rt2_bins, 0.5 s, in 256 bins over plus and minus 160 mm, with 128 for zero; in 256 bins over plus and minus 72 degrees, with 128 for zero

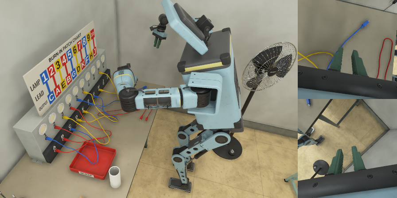R 440 -441 214, 14 21 -97, 84 -54 0, 22. L 504 -36 100, -4 -50 -87, -100 4 2, 22. Base. Camera 106 1056 1016, 18 -72 -67, -96 -28 5

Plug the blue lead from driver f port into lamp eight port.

0 128 128 128 128 128 128 205 92 63 115 128 127 79 205 128 128 128
